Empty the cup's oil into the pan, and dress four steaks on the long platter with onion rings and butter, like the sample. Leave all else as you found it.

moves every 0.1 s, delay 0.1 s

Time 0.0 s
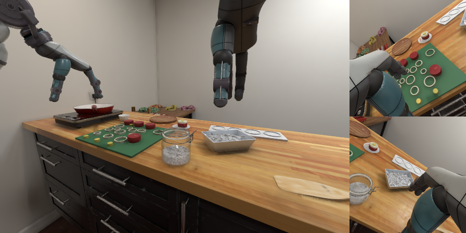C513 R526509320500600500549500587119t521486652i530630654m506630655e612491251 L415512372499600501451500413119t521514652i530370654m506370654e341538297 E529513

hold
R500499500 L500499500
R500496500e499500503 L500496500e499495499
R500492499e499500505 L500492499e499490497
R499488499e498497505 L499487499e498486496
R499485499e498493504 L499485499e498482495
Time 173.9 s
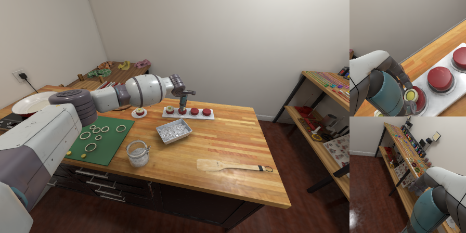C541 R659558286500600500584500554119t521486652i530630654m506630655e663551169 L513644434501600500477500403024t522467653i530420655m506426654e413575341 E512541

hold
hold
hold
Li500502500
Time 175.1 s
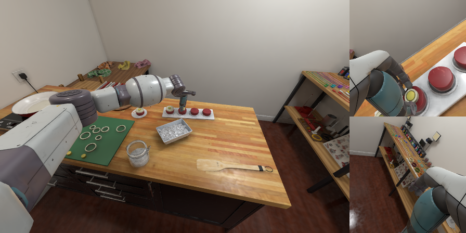C541 R659558286500600500584500554119t521486652i530630654m506630655e663551169 L512643434500600500477500403029t521469653i530417655m506424654e413575341 E512541

L465479488500498500500t500506500
L451488483500497500500t500503500e453491485
L445495481500497500500t500499500e450492481
L443500480499497500500t500499500e450495477
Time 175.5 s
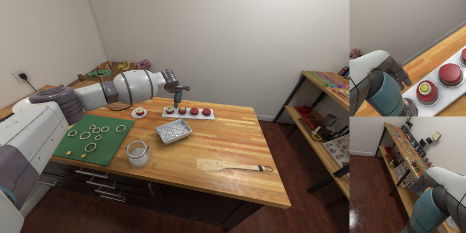C541 R659558286500600500584500554119t521486652i530630654m506630655e663551169 L501634430500600501479501402048t521477653i530408655m506409655e400571337 E512541

L444500480499497500500e452496475
L445500480499497500500e454495473
L444502480499497500500e456495472
L444500481499497500500e457493470
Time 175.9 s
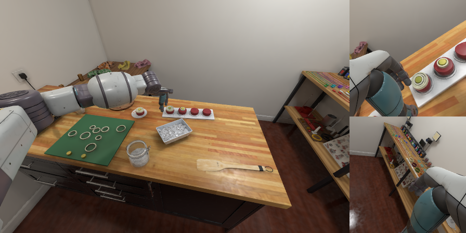C541 R659558286500600500584500554119t521486652i530630654m506630655e663551169 L475635421500600501484501401047t521476653i530408655m506409655e376568324 E512541

L444500480499496500500e459493469
L444500480500496500500e461492467
L444500480500497500500e463491465
L445500481499497500500
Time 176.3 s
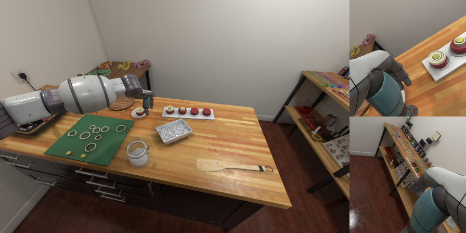C541 R659558286500600500584500554119t521486652i530630654m506630655e663551169 L456634413500600501488501401047t521476653i530408655m506409655e363566314 E512541

L445500481499497500500
L445501480499497500500
L444501480499497500500
L445500480500497500500
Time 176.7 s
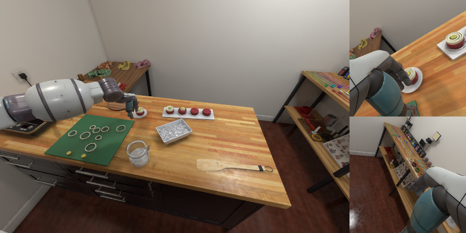C541 R659558286500600500584500554119t521486652i530630654m506630655e663551169 L433634406500600500492500400047t521476653i530408655m506409655e349563299 E512541

L444500480500496501500
L445500480500496500500
L445501481499497500500
L448506482499497500500
